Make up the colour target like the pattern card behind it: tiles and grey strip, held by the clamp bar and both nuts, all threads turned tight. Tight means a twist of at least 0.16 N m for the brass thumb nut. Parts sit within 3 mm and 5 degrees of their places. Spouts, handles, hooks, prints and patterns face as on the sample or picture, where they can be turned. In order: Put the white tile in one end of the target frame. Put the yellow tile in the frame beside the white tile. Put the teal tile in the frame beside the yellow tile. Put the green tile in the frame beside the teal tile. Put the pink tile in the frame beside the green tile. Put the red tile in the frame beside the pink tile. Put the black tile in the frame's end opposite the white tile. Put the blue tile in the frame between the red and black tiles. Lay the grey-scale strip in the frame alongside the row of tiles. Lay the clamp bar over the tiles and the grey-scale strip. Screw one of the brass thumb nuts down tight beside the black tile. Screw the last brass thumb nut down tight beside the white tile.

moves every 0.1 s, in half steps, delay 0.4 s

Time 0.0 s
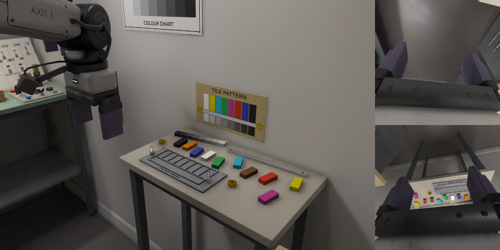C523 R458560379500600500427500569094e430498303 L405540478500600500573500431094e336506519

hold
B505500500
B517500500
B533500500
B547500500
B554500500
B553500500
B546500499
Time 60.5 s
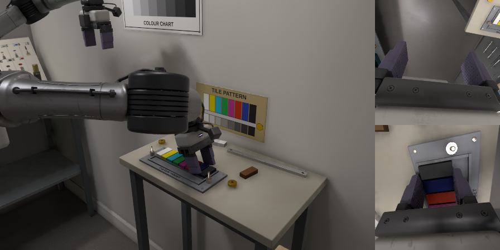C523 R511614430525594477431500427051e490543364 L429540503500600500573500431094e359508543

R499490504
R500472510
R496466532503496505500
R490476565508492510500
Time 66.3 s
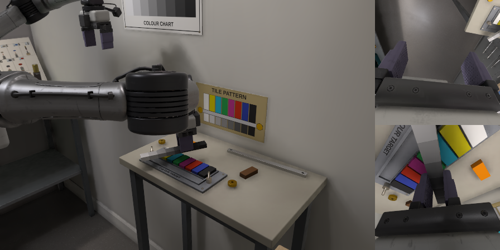C523 R498606445506600506482495598021e489542362 L429540503500600500573500431094e359508543

R498528467505554503500
R499530485504524501500
R500520498
R500506500500502500500
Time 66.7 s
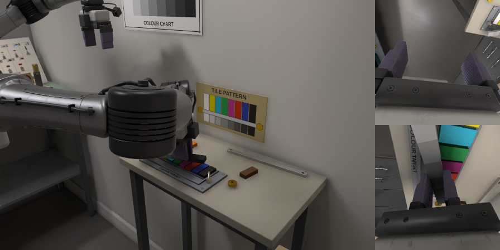C523 R497607433508599507547490588021e484545350 L429540503500600500573500431094e359508543

hold
hold
R500502502502500500500
R500504502
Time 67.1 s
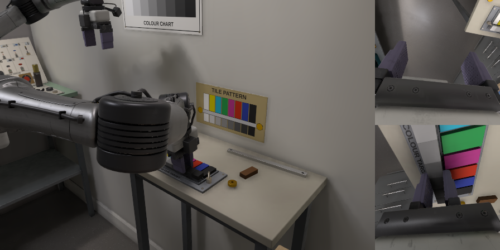C523 R497612428509599508568488573021e482547346 L429540503500600500573500431094e359508543

R500506500502500500500
R500506500
R500508500
R500508500e503496503
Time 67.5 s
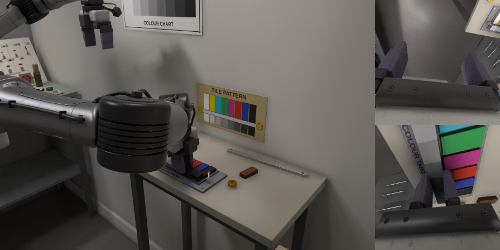C523 R497613428508599509568488572021e482547346 L429540503500600500573500431094e359508543

Re501494502
hold
hold
hold
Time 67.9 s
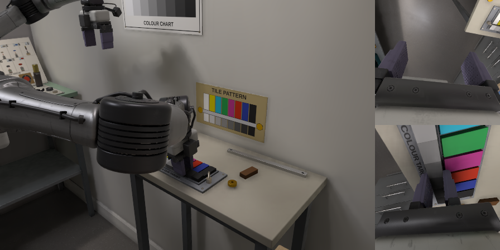C523 R497615428508599509568487572021e482547346 L429540503500600500573500431094e359508543

hold
hold
hold
hold
R500502500500500500510
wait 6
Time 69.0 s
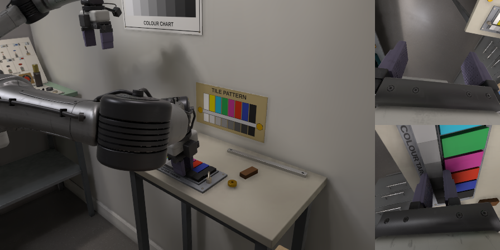C523 R497615428509599510568487572021e482547346 L429540503500600500573500431094e359507543

hold
R508482502
R519466505
R550468513498498501500
R580482520497498503524
R597490526497498503500
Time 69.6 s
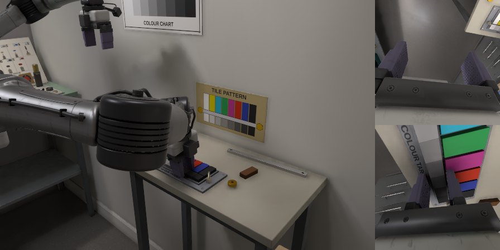C523 R497614428508599509568487572031e482547346 L429540503500600500573500431094e359507543

R599496527495496503500
R599500525495496503500e523490565
R599502525498496501500
R601500525498496501500
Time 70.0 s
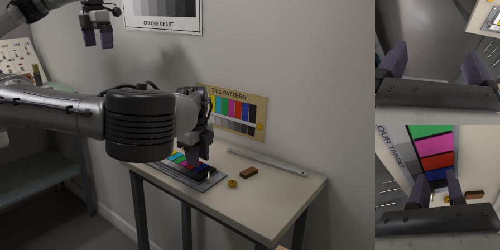C523 R510609432507599508567489573031e484545350 L429540503500600500573500431094e359507543

R599502525495496503500
R593508523
R583518521498498501500
R556528514
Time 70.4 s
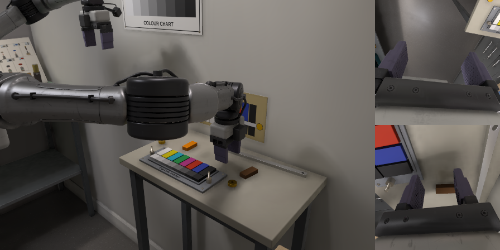C523 R532609437504600506565493575055e489544363 L429540503500600500573500431094e359508543

R527532509498498500500
R510522500
R502508499
hold
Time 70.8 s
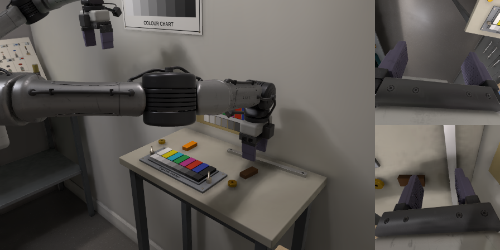C523 R551611442501600503564496577055e493547382 L429540503500600500573500431094e359508543

hold
R503500503503500497491
R507502506505500495500
R505512503
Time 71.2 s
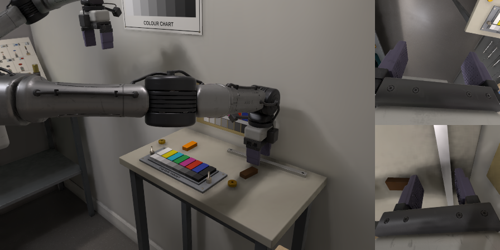C523 R553615442502600503563497577055e493550387 L429540503500600500573500431094e359508543

R501522502502500499500e499502504
R500522502
R500514500
hold
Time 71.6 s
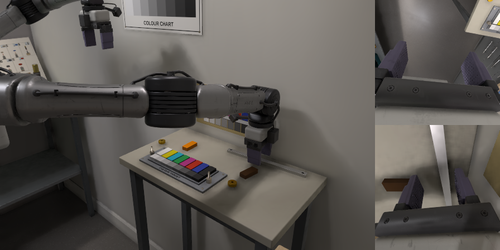C523 R554615443504600505563494577052e493550387 L429540503500600500573500431094e359508543

R500502500
R500502500500500500460
hold
hold
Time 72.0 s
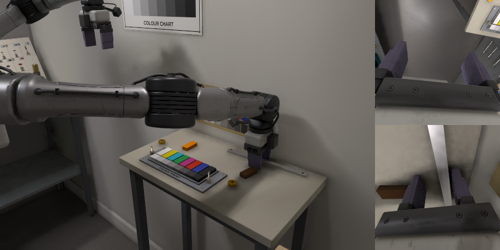C523 R554619443504600506563493577046e493551388 L429540503500600500573500431094e359507543

hold
hold
hold
hold
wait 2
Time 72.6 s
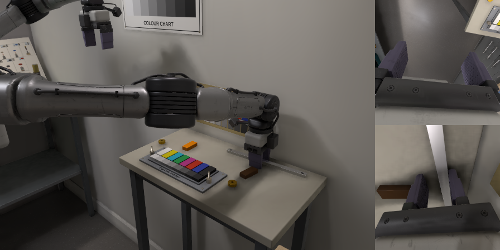C523 R554619443504600505563493577032e493551388 L429540502500600500573500431094e359507543

hold
R500478500
R498454500
R488436499
R470434497
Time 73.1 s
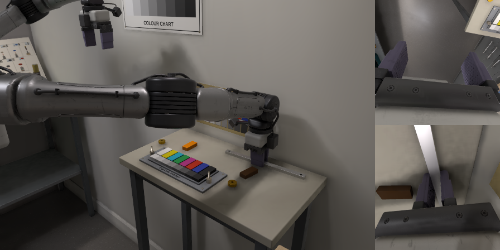C523 R554619443504600506563493577014e493551388 L429540503500600500573500431094e359507543

R437452497500502500500
R411478494500504500500
R397496493500504502500
R393500492500504502500e486490439
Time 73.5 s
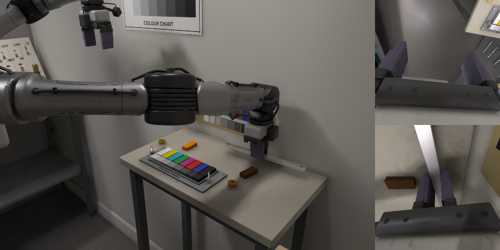C523 R553611443505600506563493577014e493547385 L429540503500600500573500431094e359507543

R393500492e486490447
R395500492500504502500
R393502492500504502500
R394502494500504500500
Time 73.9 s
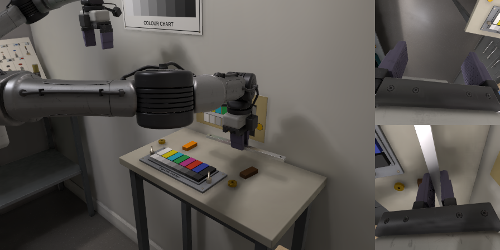C523 R535604442505600506565492576014e491543371 L429540502500600500573500431094e359507543

R398504495500504500500
R406508495
R431518495500502502500
R462524497
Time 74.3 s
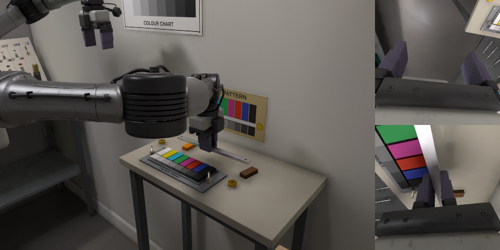C523 R512604440505600505567493574014e488542360 L429540503500600500573500431094e359507543

R484516498
hold
R500500500
hold
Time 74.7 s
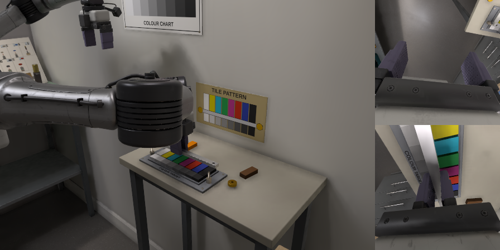C523 R493606439505600505568492573014e487543357 L429540503500600500573500431094e359507543

hold
hold
hold
R502502500
R502506500
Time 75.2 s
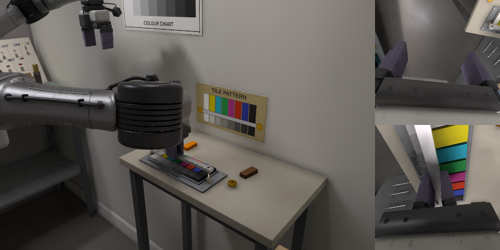C523 R491608439505600505569493572014e487544357 L429540503500600500573500431094e359507543

R500508500
R500510500
R500510500
R500510500
R500510500
R500510500e501496504
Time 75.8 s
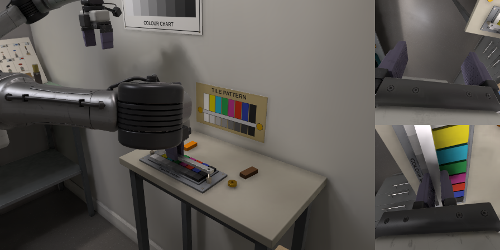C523 R491609439505600505569493572014e487545357 L429540503500600500573500431094e359507543

R500508500
R500508500
R500510498
R500508500
